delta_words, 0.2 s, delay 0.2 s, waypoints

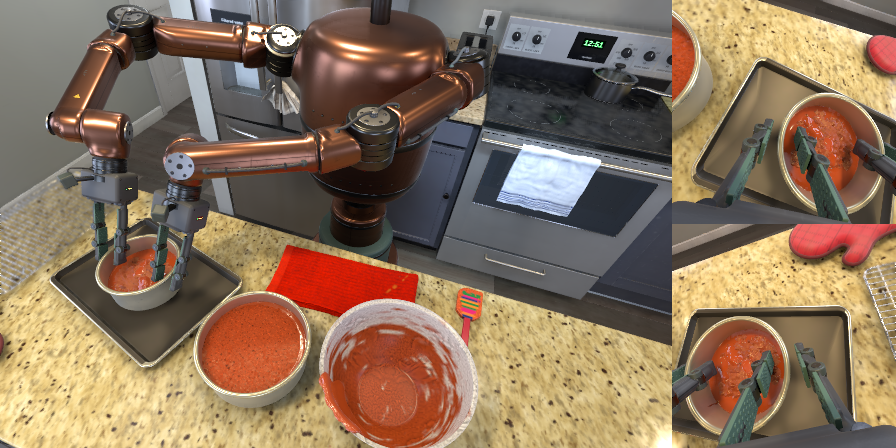R -473 637 543, -10 86 -49, -95 6 29, 37. L -330 639 485, -26 87 -43, -90 -6 43, 37. Camera 712, 3 70 72, 100 -4 0

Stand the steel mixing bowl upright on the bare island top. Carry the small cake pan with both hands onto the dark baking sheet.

R up 30 tipaway 0 L up 20 tipaway 0
